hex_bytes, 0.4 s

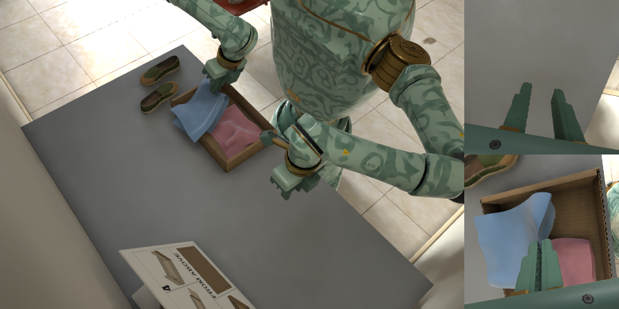R -34 811 723, -29 95 5, 75 20 63, 3. L 149 751 369, 1 100 0, 80 -1 60, 25. Base. Camera 926, 2 85 52, 100 -2 0

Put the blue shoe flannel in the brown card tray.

7CC8F18CF800800800F57800800800800800800C4E800800800
